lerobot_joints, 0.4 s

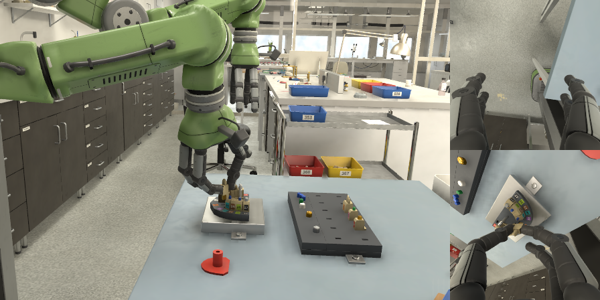R joints -14 -34 37 101 158 114 -56, 352 -59 69, 10 30 -95, -81 -54 -25, 9, tips 18 -24 147, 18 1 141, -18 8 146, -18 -99 132. L joints 20 -20 71 58 54 -141 124, 453 332 157, 0 0 -100, 0 -100 0, 126, tips 18 74 147, 18 -74 147, -18 -74 147, -18 74 147. Torso joints 842. Base. Camera 307 -755 298, 9 97 -24, 100 -9 2
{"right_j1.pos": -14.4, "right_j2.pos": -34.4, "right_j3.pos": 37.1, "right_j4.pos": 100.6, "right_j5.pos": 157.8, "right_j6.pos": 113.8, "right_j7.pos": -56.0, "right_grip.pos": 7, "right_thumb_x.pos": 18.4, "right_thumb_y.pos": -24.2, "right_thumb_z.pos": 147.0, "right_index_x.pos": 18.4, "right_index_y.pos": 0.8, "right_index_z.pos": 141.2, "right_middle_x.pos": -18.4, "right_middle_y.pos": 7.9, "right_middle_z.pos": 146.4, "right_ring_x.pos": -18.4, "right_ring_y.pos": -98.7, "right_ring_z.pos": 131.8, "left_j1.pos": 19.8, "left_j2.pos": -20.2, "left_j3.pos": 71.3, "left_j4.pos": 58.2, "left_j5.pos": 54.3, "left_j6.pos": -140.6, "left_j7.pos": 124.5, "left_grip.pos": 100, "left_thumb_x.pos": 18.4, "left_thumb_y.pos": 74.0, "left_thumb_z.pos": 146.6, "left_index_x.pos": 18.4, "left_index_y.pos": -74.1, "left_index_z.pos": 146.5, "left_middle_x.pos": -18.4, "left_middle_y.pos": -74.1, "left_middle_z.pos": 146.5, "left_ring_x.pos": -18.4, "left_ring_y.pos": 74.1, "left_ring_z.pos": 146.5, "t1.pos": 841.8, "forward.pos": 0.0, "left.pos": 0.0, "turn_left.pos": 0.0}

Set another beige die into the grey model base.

{"right_j1.pos": -14.2, "right_j2.pos": -34.0, "right_j3.pos": 35.7, "right_j4.pos": 100.1, "right_j5.pos": 159.4, "right_j6.pos": 111.2, "right_j7.pos": -55.1, "right_grip.pos": 0, "right_thumb_x.pos": 18.4, "right_thumb_y.pos": -15.9, "right_thumb_z.pos": 144.5, "right_index_x.pos": 18.4, "right_index_y.pos": -8.2, "right_index_z.pos": 136.3, "right_middle_x.pos": -18.4, "right_middle_y.pos": 7.8, "right_middle_z.pos": 146.5, "right_ring_x.pos": -18.4, "right_ring_y.pos": -98.7, "right_ring_z.pos": 131.8, "left_j1.pos": 19.8, "left_j2.pos": -20.2, "left_j3.pos": 71.3, "left_j4.pos": 58.2, "left_j5.pos": 54.3, "left_j6.pos": -140.6, "left_j7.pos": 124.5, "left_grip.pos": 100, "left_thumb_x.pos": 18.4, "left_thumb_y.pos": 74.0, "left_thumb_z.pos": 146.6, "left_index_x.pos": 18.4, "left_index_y.pos": -74.1, "left_index_z.pos": 146.5, "left_middle_x.pos": -18.4, "left_middle_y.pos": -74.1, "left_middle_z.pos": 146.5, "left_ring_x.pos": -18.4, "left_ring_y.pos": 74.1, "left_ring_z.pos": 146.5, "t1.pos": 841.8, "forward.pos": -0.2, "left.pos": 0.0, "turn_left.pos": 0.0}
